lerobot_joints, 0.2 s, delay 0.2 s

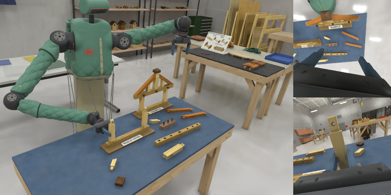R joints 48 40 -86 111 -46 -54 -77, 773 -32 842, 94 33 1, 33 -94 0, 27. L joints 8 105 10 121 112 -97 33, 530 530 1252, 0 0 -100, 0 100 0, 110. Torso joints 691. Base. Camera 1867 -348 1651, -81 39 -44, 40 91 8
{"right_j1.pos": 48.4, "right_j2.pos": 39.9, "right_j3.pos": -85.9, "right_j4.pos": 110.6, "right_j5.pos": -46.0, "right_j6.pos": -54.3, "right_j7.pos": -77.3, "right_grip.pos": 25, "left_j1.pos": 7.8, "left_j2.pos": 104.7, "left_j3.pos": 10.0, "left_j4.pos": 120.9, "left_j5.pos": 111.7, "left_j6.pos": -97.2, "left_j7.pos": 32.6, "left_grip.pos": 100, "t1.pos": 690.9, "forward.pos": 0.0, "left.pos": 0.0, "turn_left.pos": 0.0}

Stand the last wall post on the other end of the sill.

{"right_j1.pos": 47.8, "right_j2.pos": 39.7, "right_j3.pos": -86.0, "right_j4.pos": 109.7, "right_j5.pos": -47.1, "right_j6.pos": -54.1, "right_j7.pos": -76.6, "right_grip.pos": 0, "left_j1.pos": 7.6, "left_j2.pos": 104.8, "left_j3.pos": 10.1, "left_j4.pos": 120.9, "left_j5.pos": 111.7, "left_j6.pos": -97.1, "left_j7.pos": 32.6, "left_grip.pos": 100, "t1.pos": 690.8, "forward.pos": 0.0, "left.pos": 0.0, "turn_left.pos": 0.0}
